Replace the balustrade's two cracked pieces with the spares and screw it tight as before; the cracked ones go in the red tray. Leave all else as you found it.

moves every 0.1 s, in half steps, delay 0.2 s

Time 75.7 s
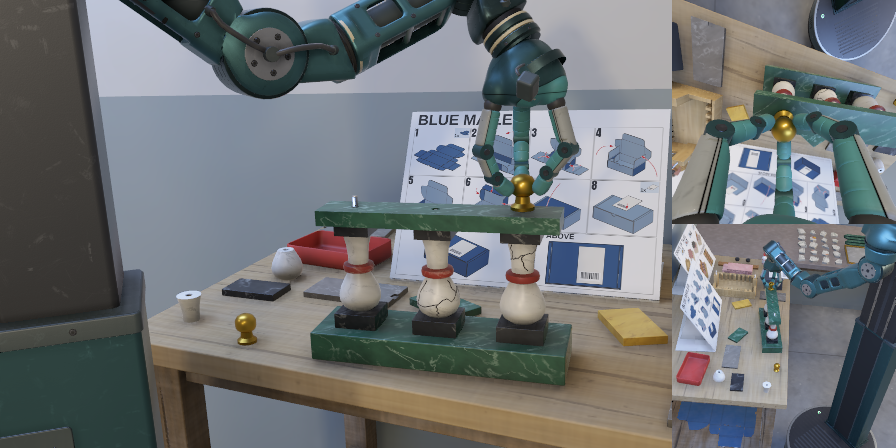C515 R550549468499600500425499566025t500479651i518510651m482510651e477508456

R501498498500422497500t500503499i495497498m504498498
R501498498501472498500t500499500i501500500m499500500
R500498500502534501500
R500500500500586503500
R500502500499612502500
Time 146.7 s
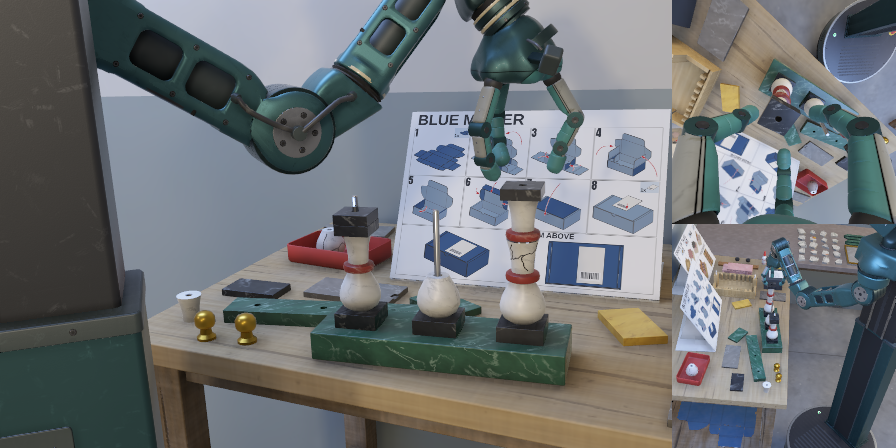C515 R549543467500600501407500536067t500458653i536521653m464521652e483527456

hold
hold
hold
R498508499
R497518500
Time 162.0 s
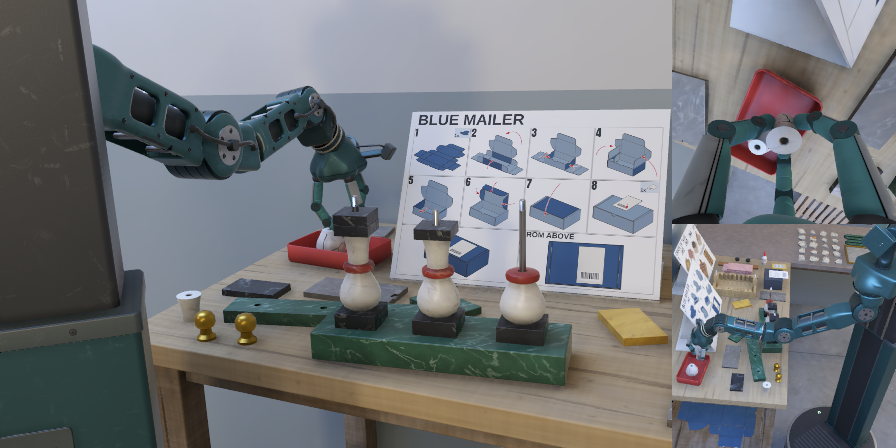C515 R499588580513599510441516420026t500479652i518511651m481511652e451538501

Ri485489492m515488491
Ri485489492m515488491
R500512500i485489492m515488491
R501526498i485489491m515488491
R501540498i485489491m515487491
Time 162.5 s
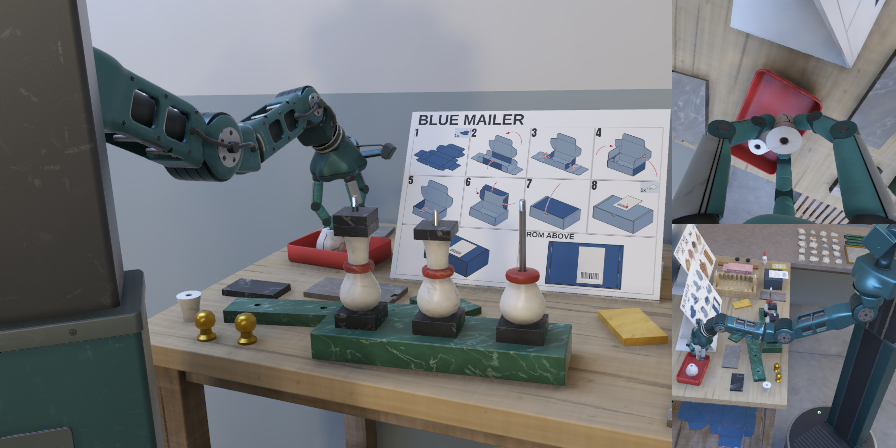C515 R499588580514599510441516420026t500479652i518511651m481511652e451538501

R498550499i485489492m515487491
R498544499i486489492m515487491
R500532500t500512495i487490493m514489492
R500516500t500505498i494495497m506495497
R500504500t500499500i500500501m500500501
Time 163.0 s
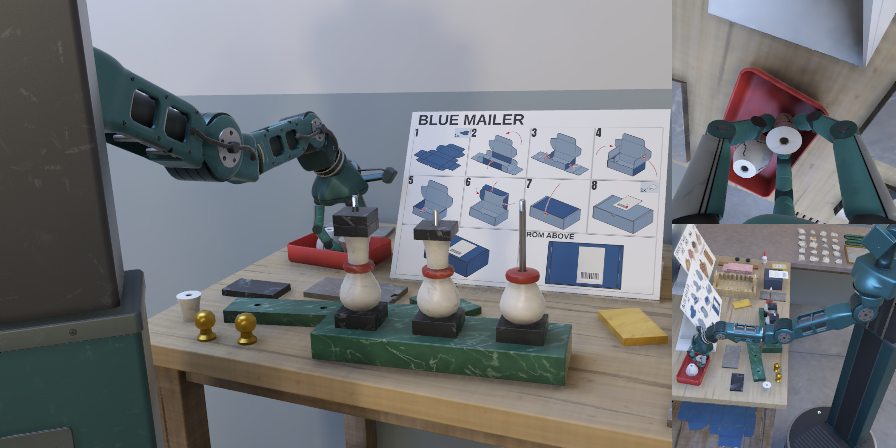C515 R499599579513599509442516420026t500479652i518511651m481511652e451538501

R500502500i501500500m499500500
Rt500499500i501501500m499501500
Rt500498499i502501499m498501499
Rt500497500i503502500m497502500
Rt500494500i506504500m495503500
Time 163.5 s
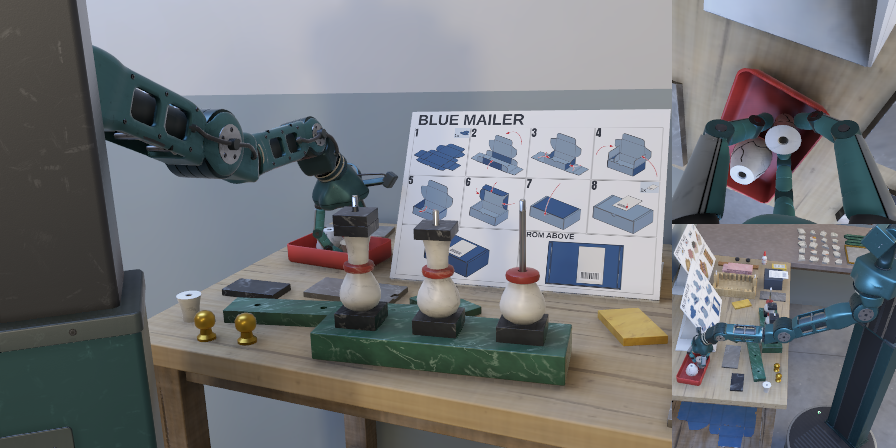C515 R499601579513599510442516420030t500476652i520511652m479512652e452537501

Ri508504501
Ri508505501
Ri507504501
hold
hold
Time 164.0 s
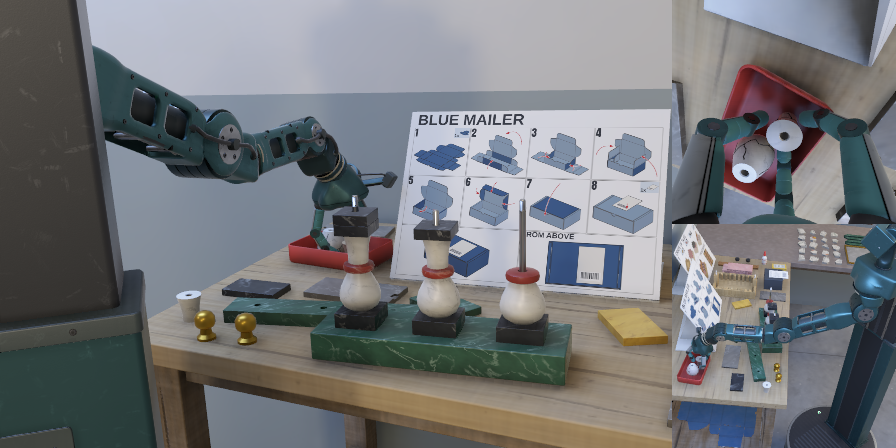C515 R499601580514599510442516420043t500470652i526515652m474515652e452537501

hold
R498486499i502501501
R495470496i501501501
R492448494i498499500
R490434493i497498499
R491442496
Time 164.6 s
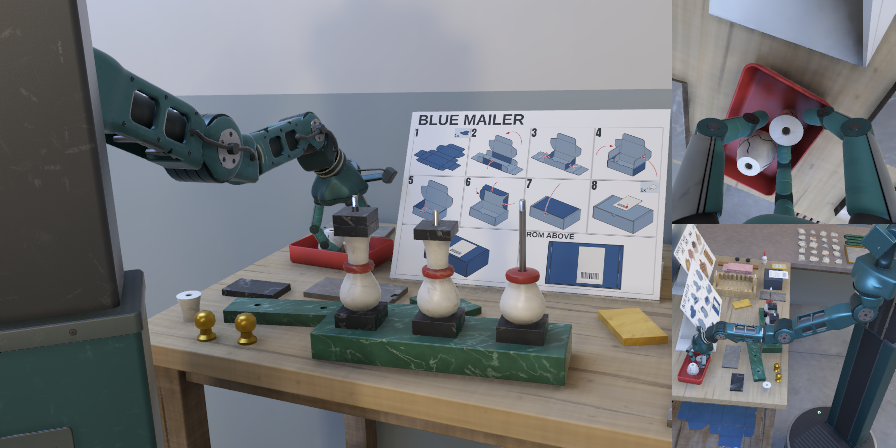C515 R499597579514599510442516420046t500470652i530517653m474515652e451539500

R494462495i498499500
R497482498
R500494500
hold
hold
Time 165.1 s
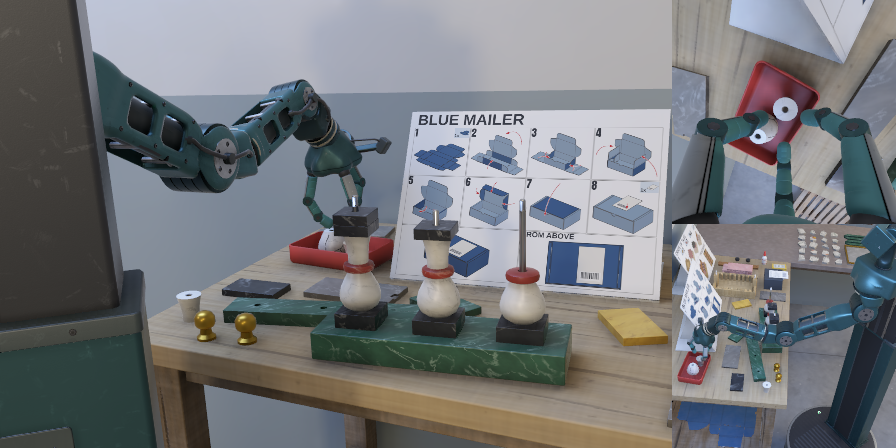C515 R497585578514599510441516421044t500470652i527516652m474515652e450542500

hold
R500494500
R500484500e500484500
R500474500e500470500
R500464500e500462500
R498456499e500460500
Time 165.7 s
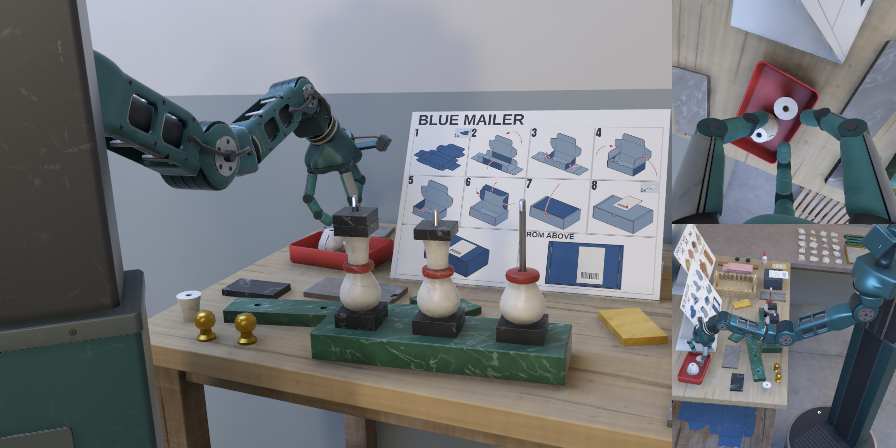C515 R497583578513599510441516420043t500470652i527515653m474515652e450540500

R500446500e502454501
R500450500e502454501
R500454500e502456501
R500456500e500458500
R500460500e500458500
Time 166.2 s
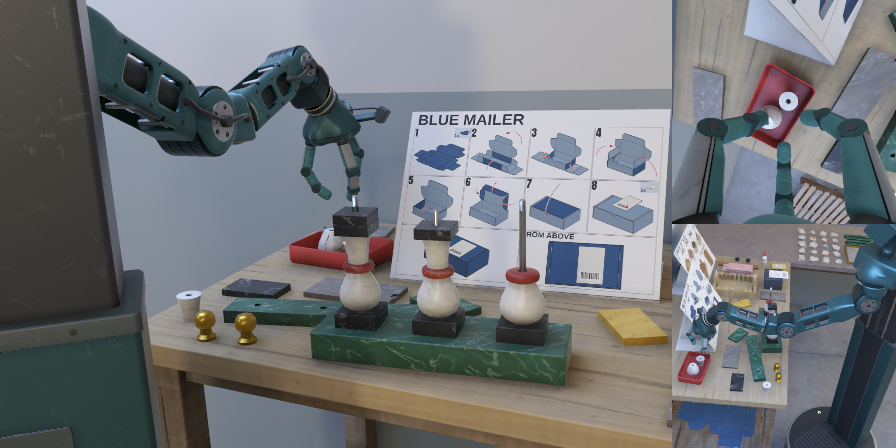C515 R497571578514599510441516421043t500470652i527515653m474515652e450529500

R500458500e500456500
R498456499e500456500
R500454500e500456500
R500458500e500456500
R500458500e500456500
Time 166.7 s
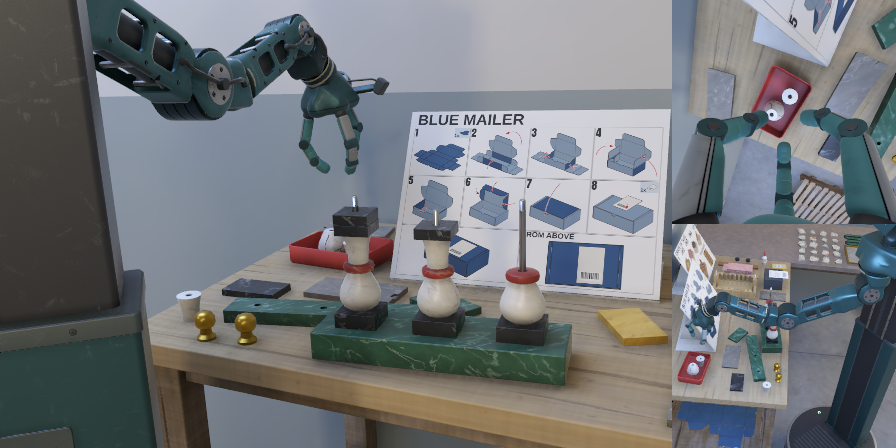C515 R497559578513599510441516421043t500470652i527515653m474515652e450517500

R500456500e500456500
R500458500e500458500
R500458500e500458500
R498458499e500458500
R498456499e500456500
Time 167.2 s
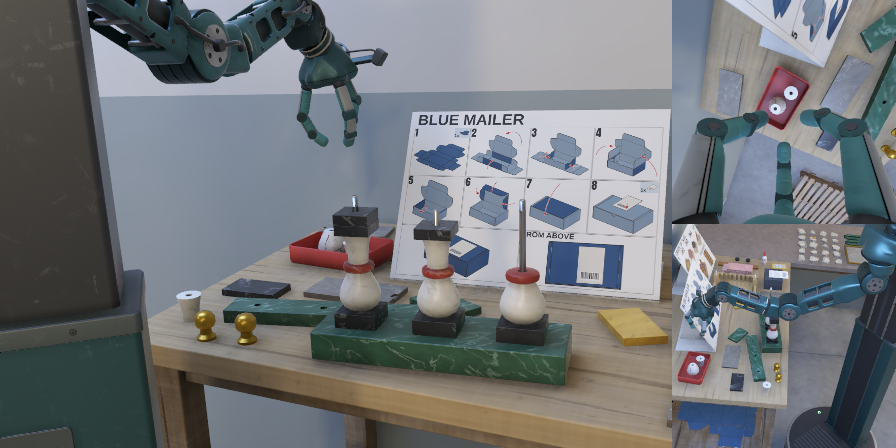C515 R497547578513599510441516421043t500470652i527515653m474515652e450505500

R500458500e500456500
R500466500e500458500
R500476500e500466500
R500488500
hold
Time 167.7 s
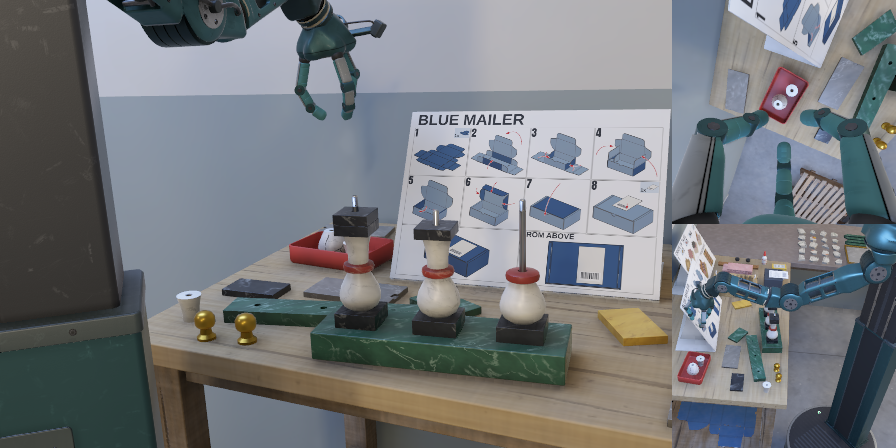C515 R497536578514599510441516421043t500470652i527515653m474515652e450493500

R500498500
hold
hold
hold
R490506493499506502500t500496500i503502500m496502500
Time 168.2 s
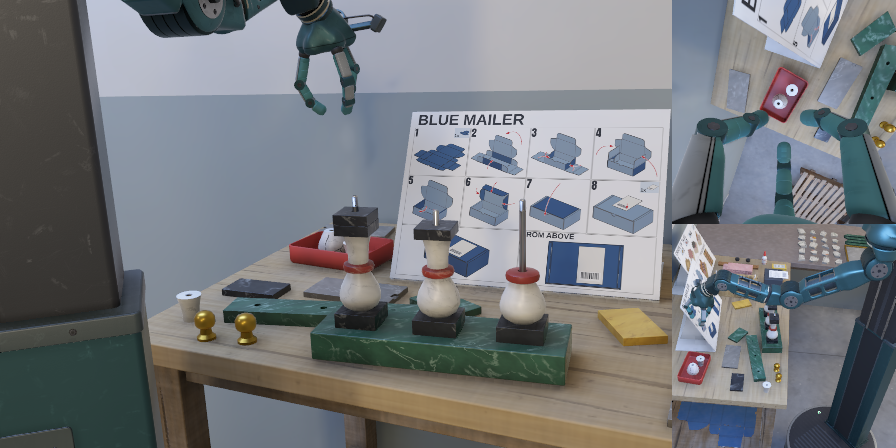C515 R497535578513599510441516421043t500470652i527515653m474515652e450491500

R479514482499512504500
R462530467501522506500
R444542454500532507500
R427554441497538510500
R420560434497544510500
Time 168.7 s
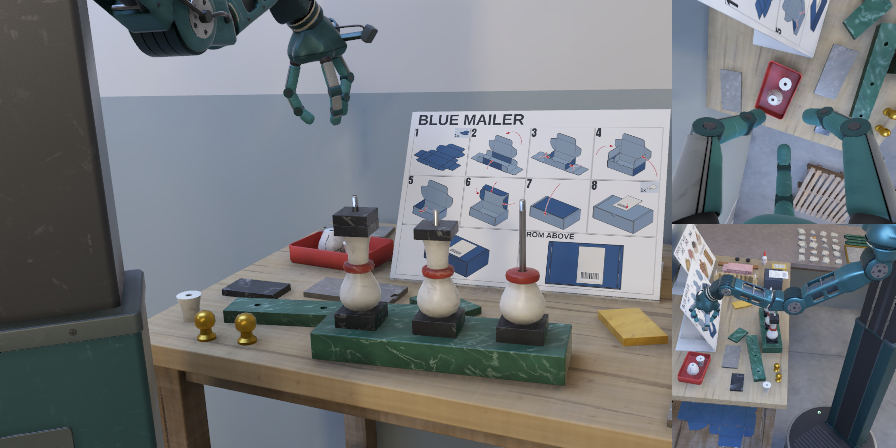C515 R491539573511599508431514429051t500466652i529517653m471517652e447497497

R416566431496548509500
R416568431496550509500
R418568430496550509500
R418568430495548506500
R419568431494548505500
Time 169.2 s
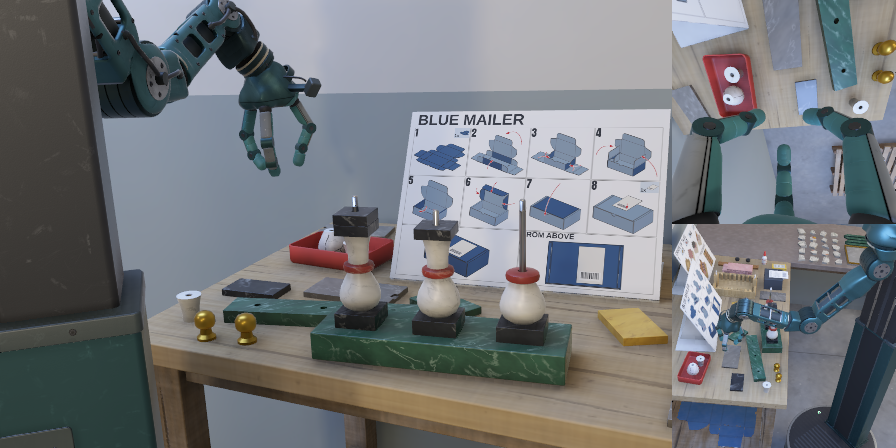C515 R469556554505600504407506464051t500466652i530517653m470517652e433514486

R418570430495550506500
R420570429496550505500
R422570430498548503500
R430562436498544503500
R440552446498538503500
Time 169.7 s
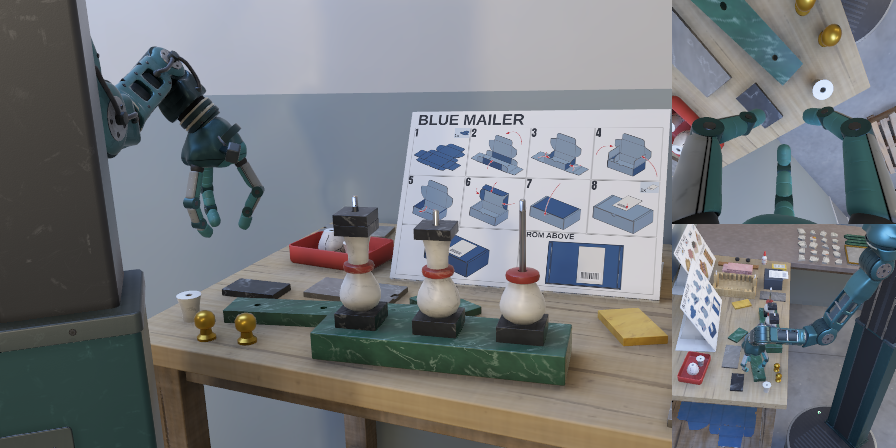C515 R447575535502600500400502510051t500466652i530517653m470517652e422524473

R458536462500526503500
R475522477500516503500
R488512489499508502500
hold
hold
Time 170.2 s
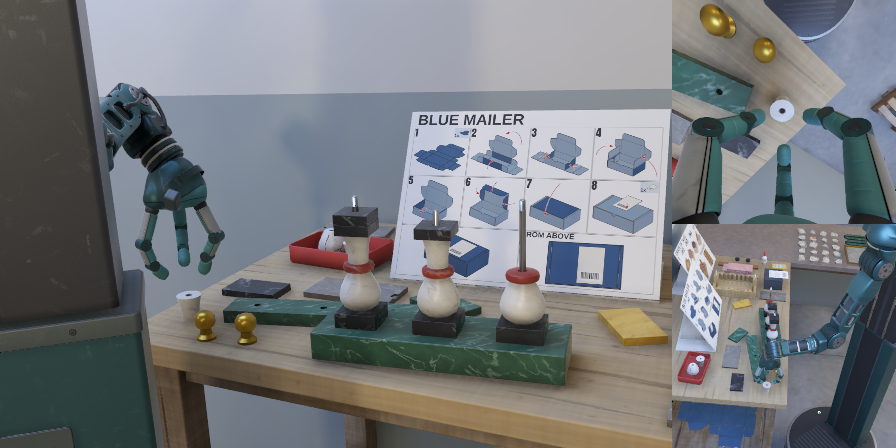C515 R435586524500600500406500535051t500466652i530517653m470517652e418528464

hold
R503506500
R504514501
R506532499
R506546499t500502500i497499500m502499500
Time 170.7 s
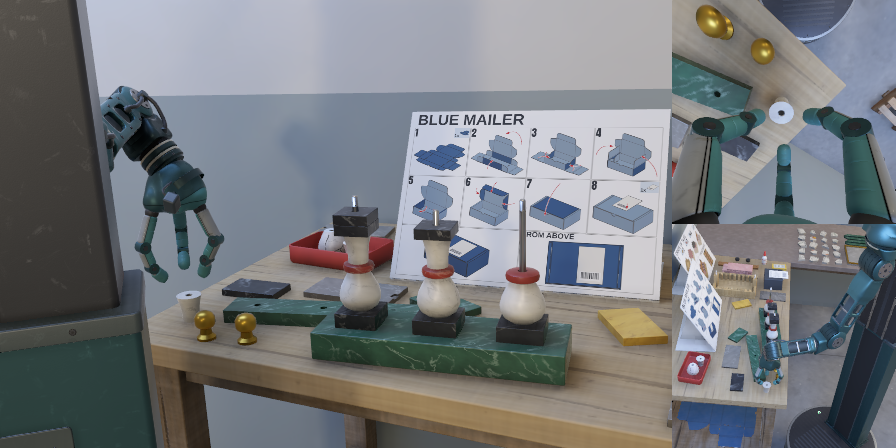C515 R435587524500600500407500536051t500466652i530517653m470517652e418528464

R503552500i496498499m503498500
R500548500t500506498i491495497m508495497
R498536499t500503500i497498500m503498500
R498522499t500508501i494497501m506497501
R500510500t500509502i493496502m507496502
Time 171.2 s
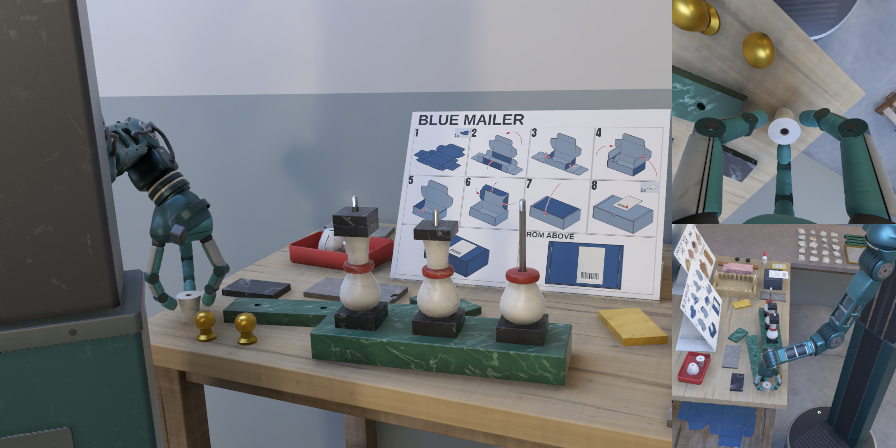C515 R436599524500600499407500536041t500470651i524514651m475514651e418528466

Rt500511501i491495501m509495501
R500500500t500504498i494497498m505497498
Rt500508495i488493493m510494494
Rt500513492i482489488m517490489
hold
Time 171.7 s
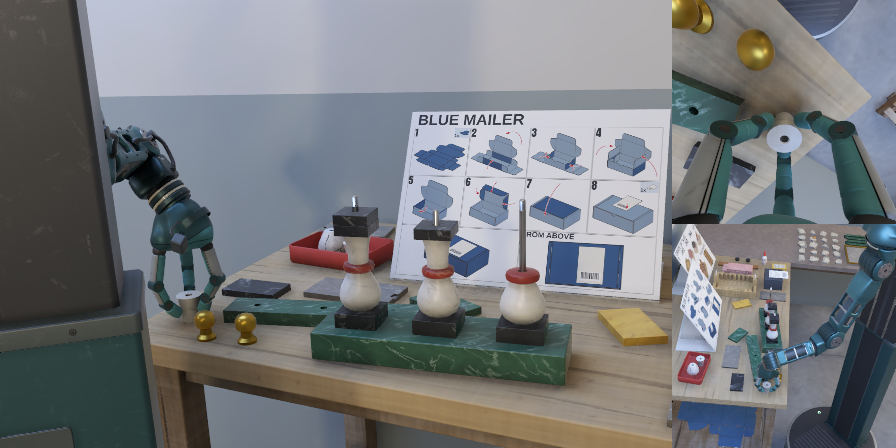C515 R436601524500600500407500535028t500477653i519511653m481511653e418527466

R500494500
R500486500
R500472500i484490491
R500458500
R507442498
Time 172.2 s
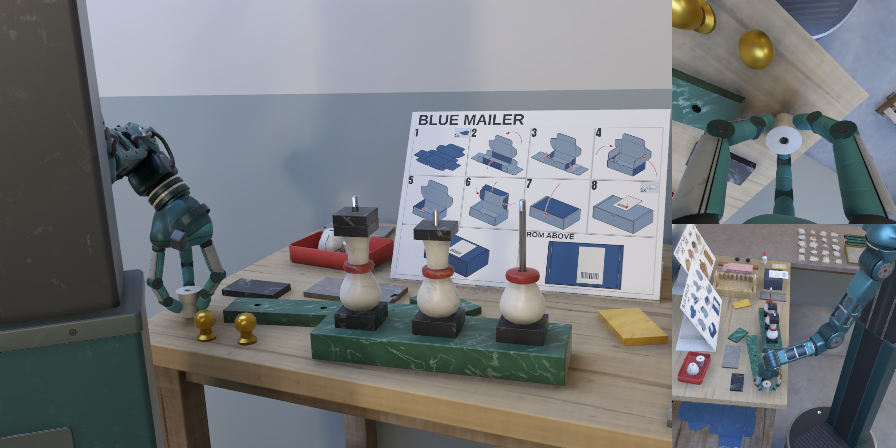C515 R436599524500600500406500535026t500478651i518510652m482511651e418528466

R519430494
R547428487501498498500
R582432476
R604434470501498498500
R611434467502498497500
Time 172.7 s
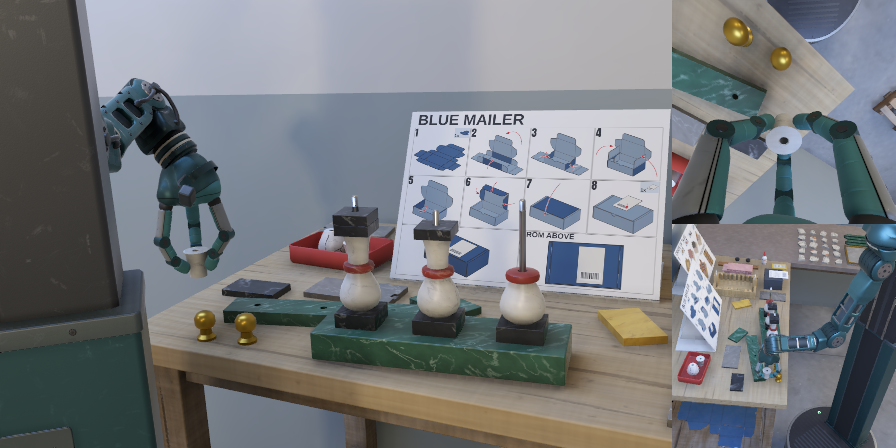C515 R441584522500600501406500535026t500478651i518510652m482511651e419529462

R612436466504498495500
R614436467
R612436466502500497500
R613438464502500497500
R612446458
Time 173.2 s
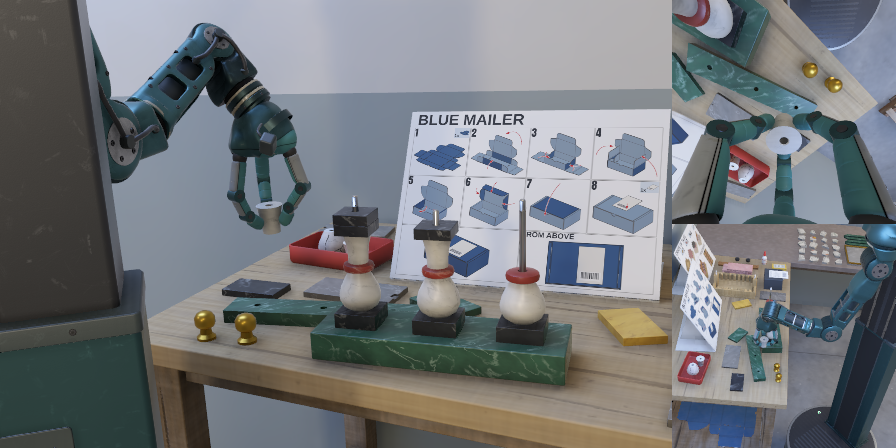C515 R474564513502600503406501534026t500478651i518510652m482511651e428529460

R615452451501500498500
R613458444501502498500
R612464438500502500500
R613470434499502502500
R611476430499502502500
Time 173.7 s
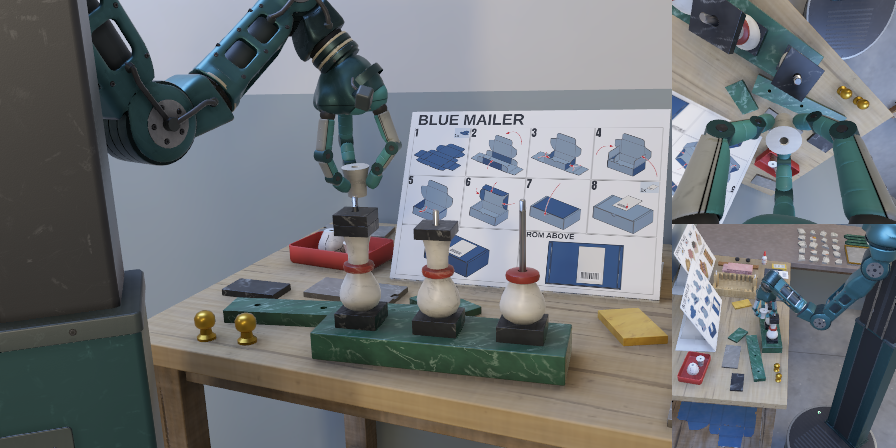C515 R505551499502600505406500534026t500478651i518510652m482511651e444525462

R609482426497502500500
R607488422496500499500
R601492423496500499500
R592494429i484489491m515490492
R574494443498500499500i484489491m515490492
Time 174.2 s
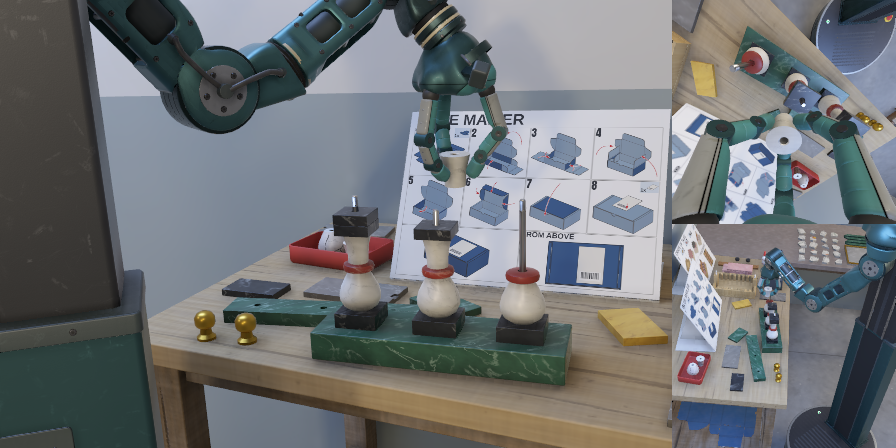C515 R535546479500600502406499535026t500478651i518510652m482511651e463516458

R549496464498500499500i484489491m515490492
R524496481i484489491m515490492
R506498495i484489491m515490492
Ri484489491m515490492
R499500502498500499500i484489491m515490492
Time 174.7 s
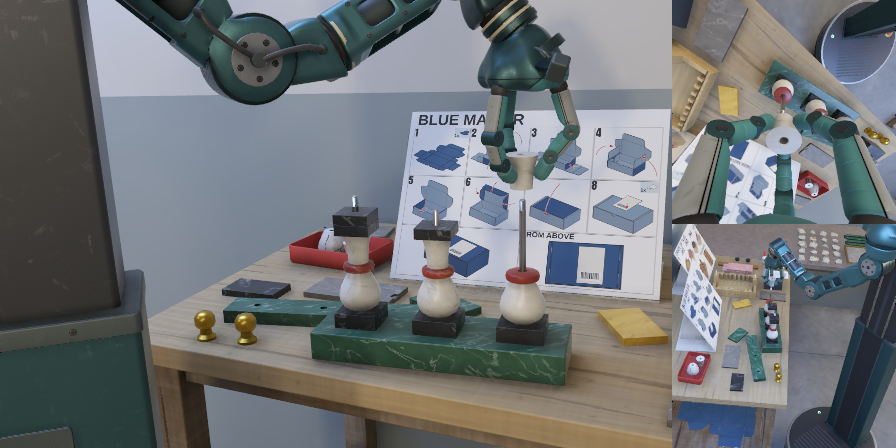C515 R550545468499600501406499535026t500478651i518510652m482511651e474509453

Ri484489491m515490492
Ri484489491m515490492
R500504500i484489491m515490492
R500512500i484489491m515490492
R498518499i484489491m515490492
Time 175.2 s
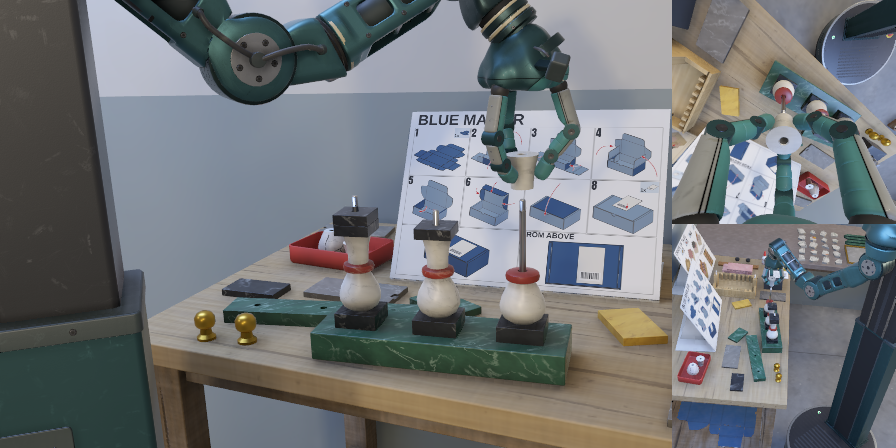C515 R550545468500600500406500535026t500478651i518510652m482511651e474509453

R498522499i484489491m515490492
R500530500i484489491m515490492
R500540500i484489491m515490492
R500552500i484489491m515490492
R500560500i484489491m515490492
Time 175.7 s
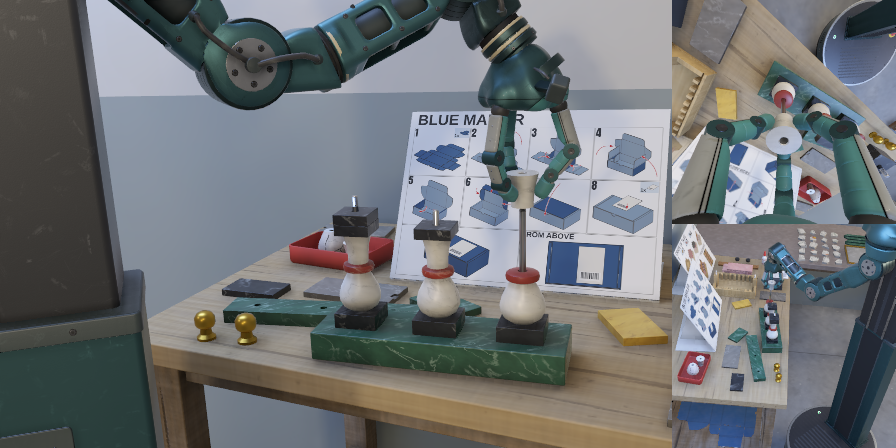C515 R550551468500600500406500535026t500478651i518510652m482511651e473510453

R498562499i484488491m515490492
R498558499i484488491m515490492
R500546500i484488491m515489492
R500532500i484488491m515489492
R500516500t500506497i492494496m508494496
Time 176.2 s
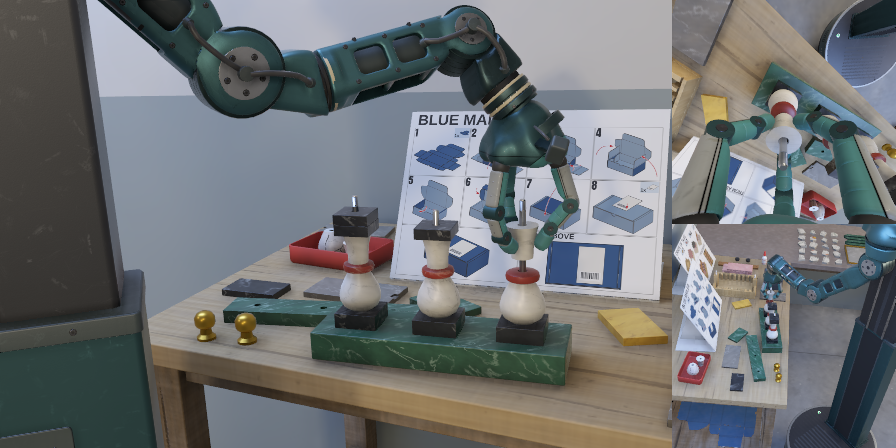C515 R550568468499600500406500535026t500478651i518510652m482511651e471512452

R498506499t500499500i499500500m501500500
Ri501500500m499500500
Rt500499500i501501500m499501500
Rt500499500i502501500m498501500
Rt500498500i502501500m498501500
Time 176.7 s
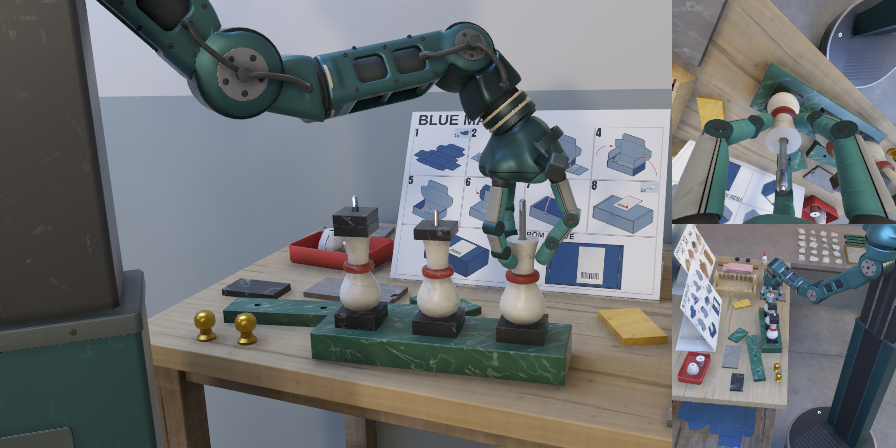C515 R550571468500600500406500535029t500476652i519511652m480511652e471512452

Rt500494500i505503500m495503500
Ri505503500
hold
Rt500499501
Rm499501501
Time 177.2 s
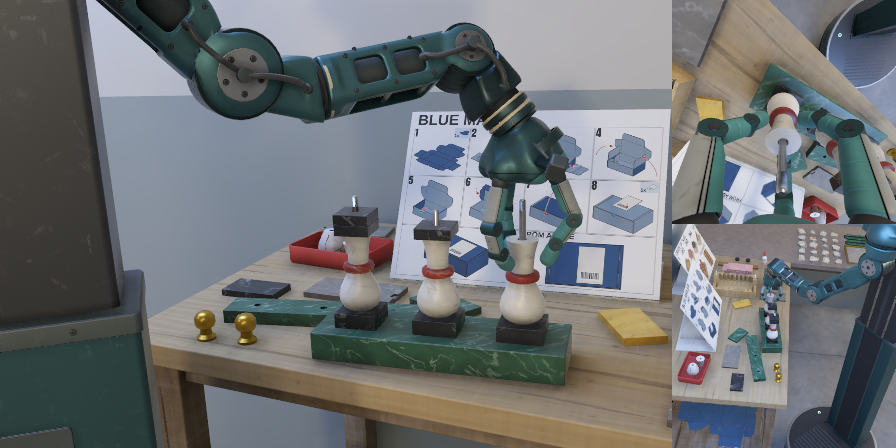C515 R549571467500600500406500535039t500471652i523514652m476514652e471512452

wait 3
R500486500t500496500i504502501m496502500
R500470500
R502450501t500496500
R499432502i502501500
R499420502
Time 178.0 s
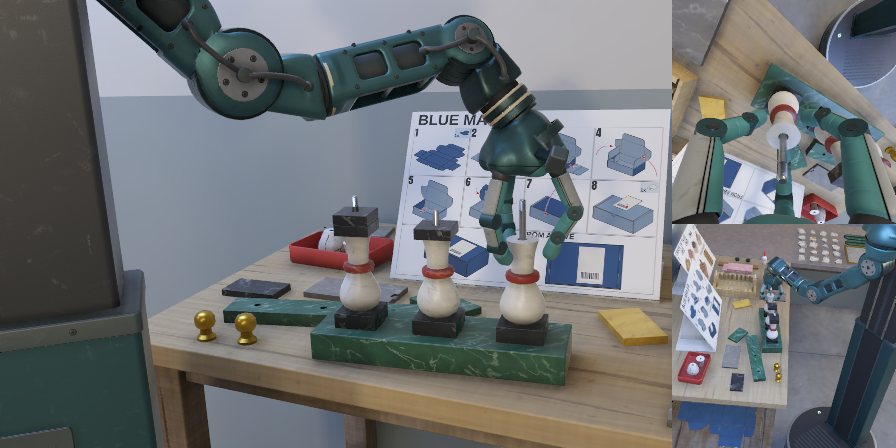C515 R550568468500600500406500535048t500467653i528516653m471516653e471512452

R497420500
R489422505499500502500
R475428511t500498500i502501500m498501500
R443448523t500492500i507504500m494504500
R416468533497502500500
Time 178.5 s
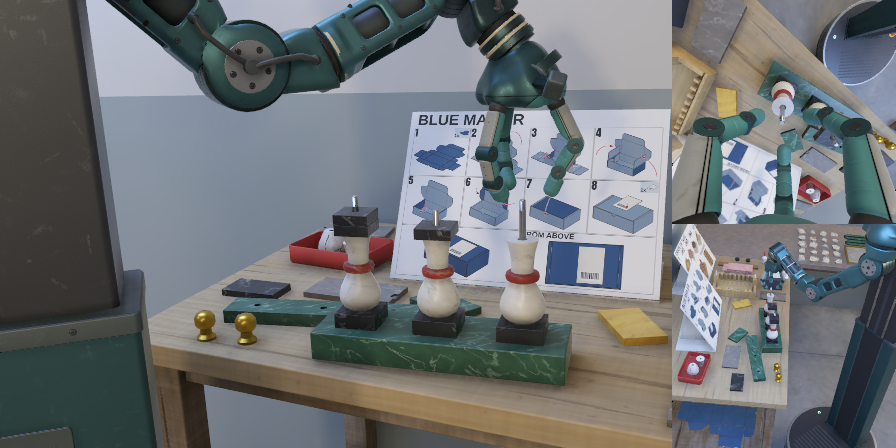C515 R548548468500600500406500535052t500466653i530517653m470517653e473510453

R397490539
R389506543
R388518544
R393526541500500503500
R404530536
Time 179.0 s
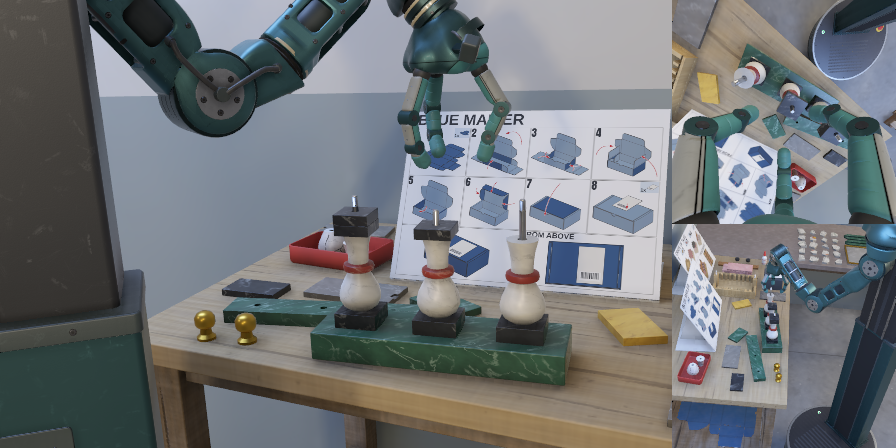C515 R526540477501600499407501536067t500458653i536521653m464521653e460518457

R418528531502500501500
R441520523502498501500
R463512513
R484506505500500503500
hold
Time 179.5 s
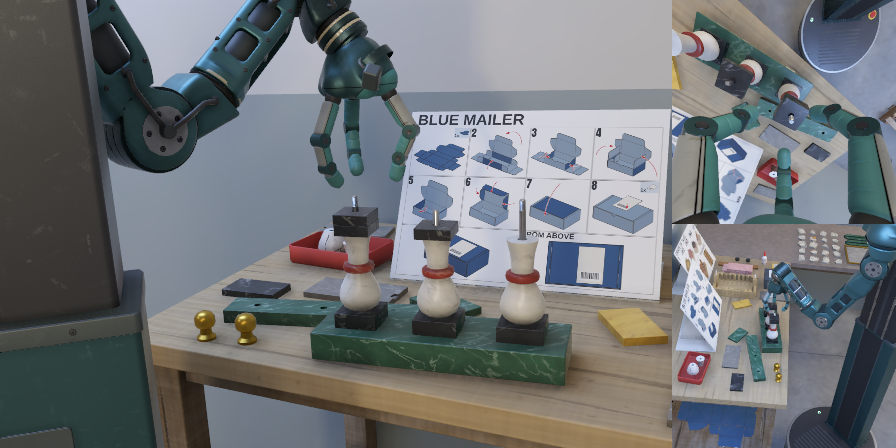C515 R503547486501600500407501536067t500458653i536521653m464521653e444526457

hold
R502508501
R500518503
R499540502500502500500
R500558500t500503500i497498500m503498500
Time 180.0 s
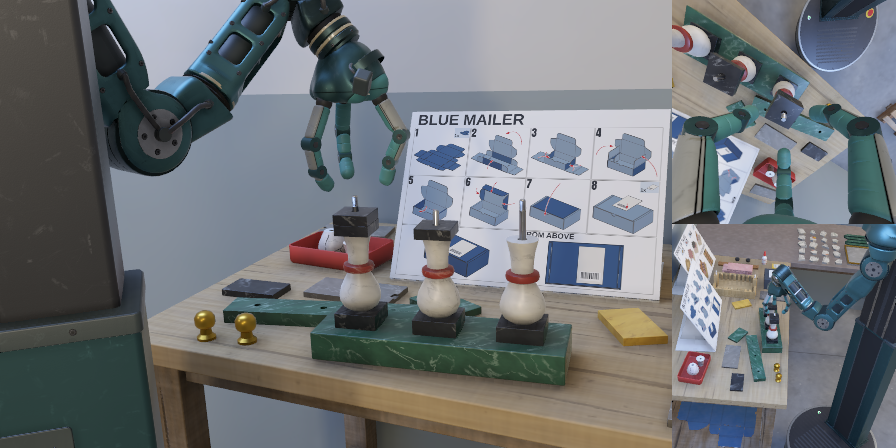C515 R501548487500600500407500536067t500458653i536521653m464521653e443527456

R500554500t500509500i492496500m508495500
R500538500t500513500i489494500m511494500
R500518500t500503499i496498499m504498499
Rt500508497i489494496m511494496
Rt500513495i481489492m519489492
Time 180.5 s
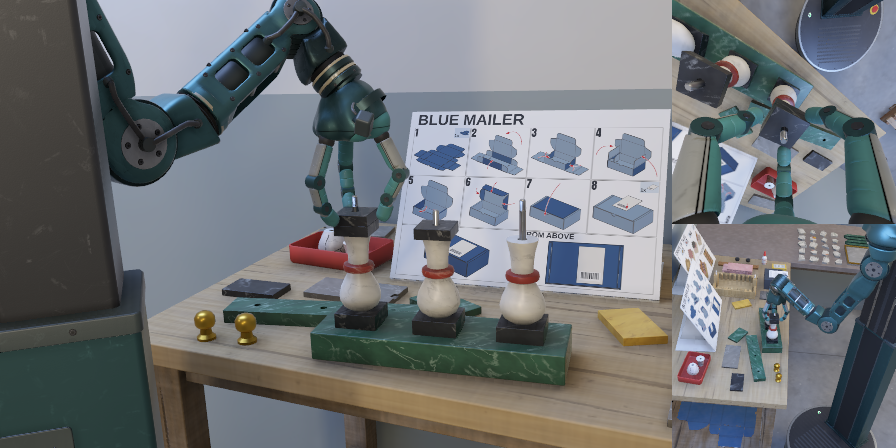C515 R501560487500600500407500536053t500466653i531518653m470517653e439529453

Rt500518493i475485488m525486488
R500496500
R500482500t500514495
R500462500t500513495m524486489
R500438500
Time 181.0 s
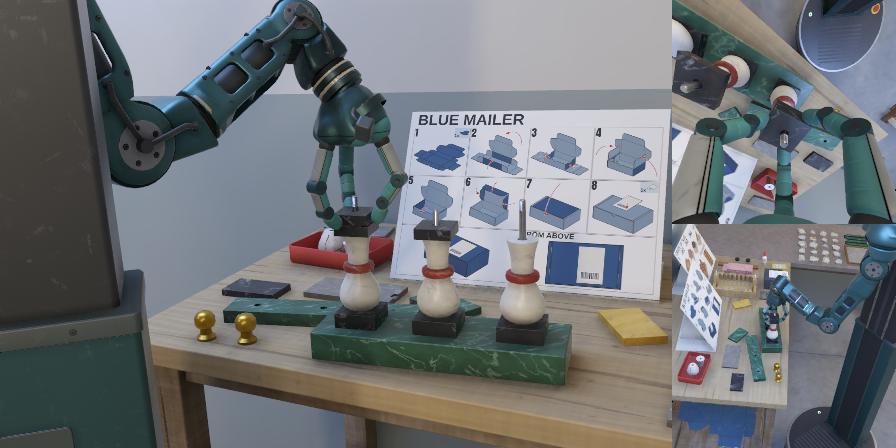C515 R501560487500600500407500536045t500472650i529517652m472516652e439529453

R503420500i475486489
R516428495500500500500
R534444488
R561468478500500497500
R587488469
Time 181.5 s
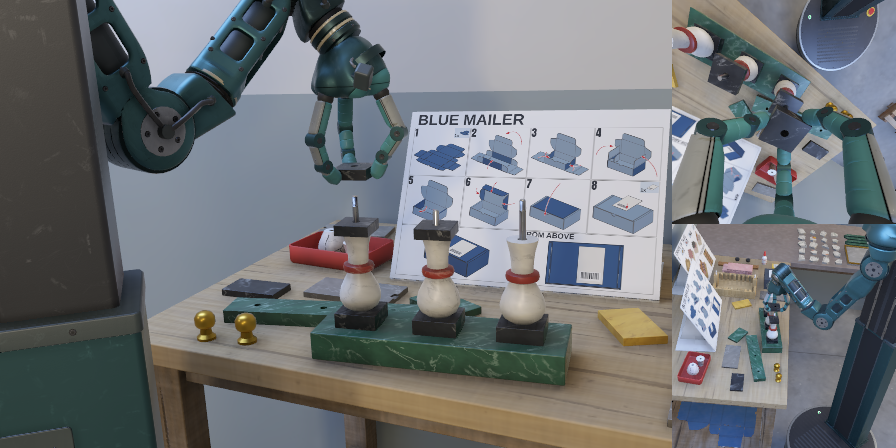C515 R502545486500600500407500536045t500472651i529517652m472516652e445526458

R602504463501500498500
R608512460
R608520458
R604526457i475487489m525487489
R592528463500498500500i475487489m525487489
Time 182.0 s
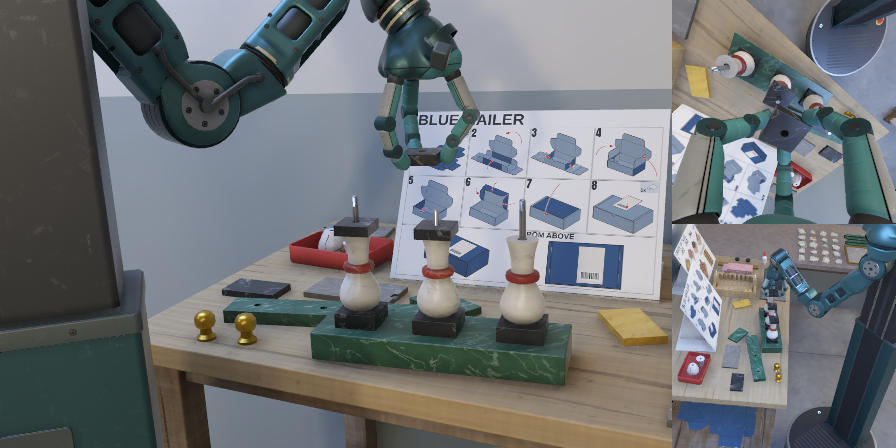C515 R525542478501600500407501536045t500472651i529517652m472516652e459519457

R578524468i475487489m525487489
R554518477500500500500i475487489m525487489
R532512486i475487489m525487489
R514504495i475487489m525488489
Ri475488489m525488489
